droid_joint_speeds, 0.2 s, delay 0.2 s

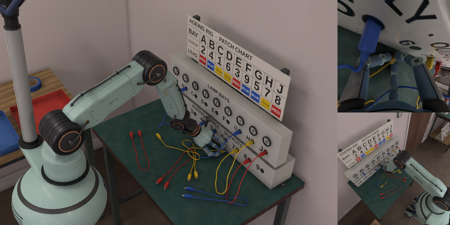R joints -3 62 94 54 -31 38, 644 -65 777, 59 -38 -71, -18 -92 34, 12, tips 0 -15 144, 10 5 147, -12 9 146. Torso joints 312. Base. Camera -317 -1074 2090, 44 64 -63, 82 -57 0

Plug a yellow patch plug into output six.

[0.00, -0.09, 0.08, 0.01, 0.00, 0.00, 1.00, 0.000, 0.000, 0.000, 0.000, 0.000, 0.000, 0.000, 0.000, 0.000, 0.000, 0.000, 0.000, 0.00]
